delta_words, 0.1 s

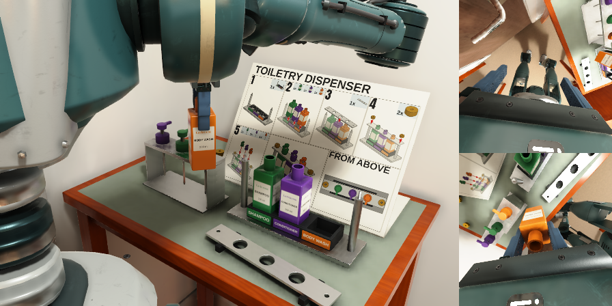R -49 264 720, -1 100 1, 21 1 -98, 46. L -346 121 632, 0 100 0, 99 0 14, 110. Base. Camera 1257, 0 42 91, 100 -1 0

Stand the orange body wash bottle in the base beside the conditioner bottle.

R right 52 up 19 near 4 cw 15 close 5 L right 0 tipaway 0 B500500500
